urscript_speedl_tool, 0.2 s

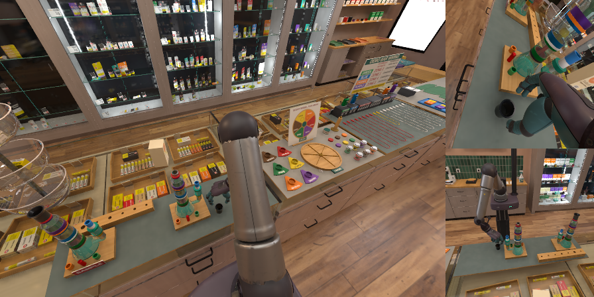R -18 781 480, 1 100 0, -100 1 -3, 56, tips 15 11 124, 23 82 125, 6 82 125, -10 40 66, -21 39 60. Base. Camera 866, 0 66 75, 100 0 0

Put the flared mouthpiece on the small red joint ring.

speedl(in_tool([0.005, 0.004, 0.040, -0.02, 0.00, 0.00]), a=5)
rq_move(104)
set_thumb([0.000, 0.000, 0.000])
set_index([0.000, 0.000, 0.000])
set_middle([0.000, 0.000, 0.000])
set_ring([0.000, 0.000, 0.000])
set_little([0.000, 0.000, 0.000])
set_base([0.000, 0.000, 0.00])
